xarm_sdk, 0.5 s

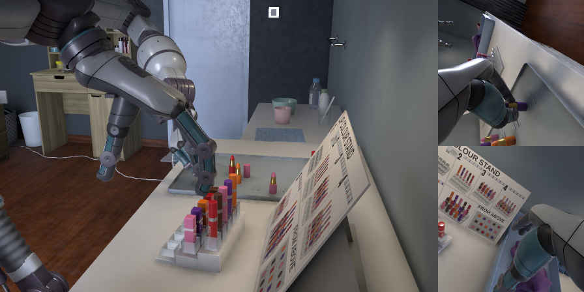R 581 -280 252, 0 0 -100, 100 0 0, 119, tips 21 -14 152, 30 130 154, 6 130 155. L 494 279 45, 58 -2 -82, 4 100 0, 1, tips 21 -41 153, 24 -71 155, 9 -55 91. Base. Camera 793 -796 462, -22 93 -30, 97 23 0
right.set_servo_cartesian([581.4, -280.1, 252.4, 180.0, 0.2, 90.0])
right.set_gripper_position(850)
right.move_thumb(21.3, -13.6, 151.9)
right.move_index(29.9, 129.6, 153.6)
right.move_middle(5.7, 130.3, 154.5)
left.set_servo_cartesian([493.7, 279.1, 45.4, 179.9, 35.2, 177.5])
left.set_gripper_position(9)
left.move_thumb(21.3, -41.4, 152.9)
left.move_index(24.4, -71.4, 154.5)
left.move_middle(8.7, -54.6, 91.1)
base.move(0.0, 0.0, 0.0)

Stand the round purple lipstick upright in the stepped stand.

right.set_servo_cartesian([581.5, -280.1, 252.5, 180.0, 0.0, 90.0])
right.move_thumb(21.2, -13.5, 151.9)
right.move_index(30.0, 129.5, 153.6)
left.set_servo_cartesian([495.3, 250.0, 105.1, 181.8, 36.7, 178.6])
left.set_gripper_position(2)
left.move_thumb(22.2, -44.7, 151.8)
left.move_index(25.2, -68.3, 153.5)
left.move_middle(8.9, -54.4, 83.3)
base.move(0.0, -0.1, 0.0)
